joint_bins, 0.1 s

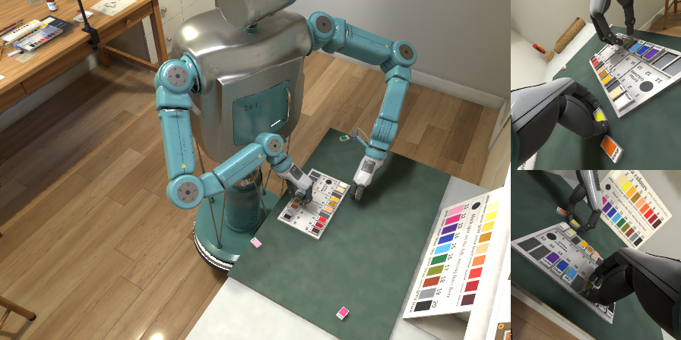R joints 54 23 -88 125 13 -86 68, 352 6 46, 0 0 -100, 89 46 0, 18, tips 15 30 125, 21 63 126, 4 62 126. L joints 60 60 -82 112 67 -37 -7, 427 193 26, 0 0 -100, -53 85 0, 27, tips 15 -26 124, 21 -68 125, 4 -68 125. Torso joints 295. Base. Camera 964 -546 1102, -56 35 -75, 53 85 1

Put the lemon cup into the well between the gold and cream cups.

127 128 127 126 126 131 128 14 129 137 126 128 121 126 129 125 127 129 129 129 129 129 127 128 31 128 128 128 128 128 128 128 128 128 128 128 128 128
